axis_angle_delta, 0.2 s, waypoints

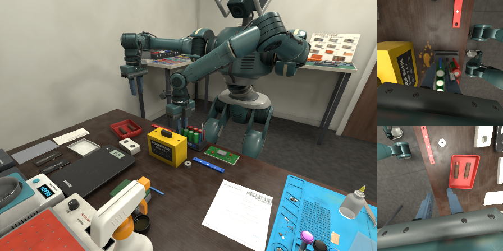R 418 -332 170, 0 0 -100, 100 0 0, 32. L 437 -71 60, -1 0 -100, -98 21 1, 21. Base. Camera 950 316 436, -72 -49 -48, -57 82 0

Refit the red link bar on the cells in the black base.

right position: 0.0 0.2 -0.2; rotation: 0.97 0.11 0.23 0.1
left position: 0.0 0.0 2.0; rotation: -0.10 -0.05 -0.99 0.2
base: 0.0 0.0 0.0
